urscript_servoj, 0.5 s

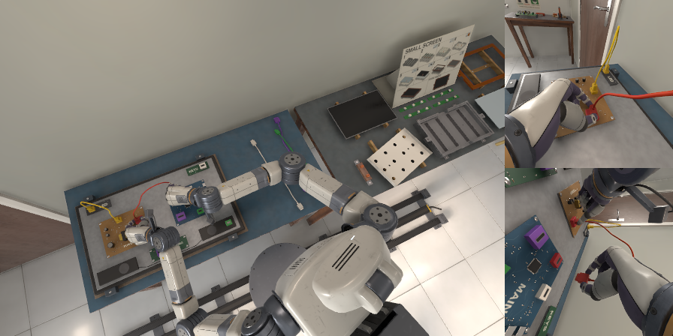R joints 68 -2 -79 80 18 -59 2, 626 187 135, 71 -16 -69, 29 95 7, 8, tips 15 30 124, 15 63 125, 7 45 62, -10 44 56, -22 42 51. L joints 20 34 -15 104 -3 -78 106, 633 376 76, 65 -16 -75, -27 -96 -3, 7, tips 15 -32 124, 16 -62 125, 6 -45 63, -10 -43 56, -22 -41 51. Torso joints 663. Base. Camera 227 181 1166, 25 -26 -93, -64 -77 4
servoj([1.1867, -0.0377, -1.3743, 1.3951, 0.3200, -1.0301, 0.0293]) # right
rq_move(233) # right
set_thumb([0.015, 0.030, 0.124]) # right
set_index([0.015, 0.063, 0.125]) # right
set_middle([0.007, 0.045, 0.062]) # right
set_ring([-0.010, 0.044, 0.056]) # right
set_little([-0.022, 0.042, 0.051]) # right
servoj([0.3467, 0.6017, -0.2674, 1.8213, -0.0504, -1.3623, 1.8572]) # left
rq_move(237) # left
set_thumb([0.015, -0.032, 0.124]) # left
set_index([0.016, -0.062, 0.125]) # left
set_middle([0.006, -0.045, 0.063]) # left
set_ring([-0.010, -0.043, 0.056]) # left
set_little([-0.022, -0.041, 0.051]) # left
set_torso([0.663])
set_base([0.000, 0.000, 0.0000])

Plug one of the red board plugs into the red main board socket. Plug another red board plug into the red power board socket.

servoj([1.1872, -0.0406, -1.3742, 1.3851, 0.3235, -1.0244, 0.0260]) # right
rq_move(255) # right
set_thumb([0.015, 0.038, 0.122]) # right
set_index([0.016, 0.054, 0.123]) # right
set_ring([-0.010, 0.044, 0.055]) # right
set_little([-0.021, 0.042, 0.051]) # right
servoj([0.3306, 0.5956, -0.2746, 1.7944, -0.0584, -1.3188, 1.8599]) # left
rq_move(255) # left
set_thumb([0.019, -0.065, 0.109]) # left
set_index([0.022, -0.029, 0.110]) # left
set_ring([-0.011, -0.043, 0.056]) # left
set_little([-0.021, -0.041, 0.051]) # left
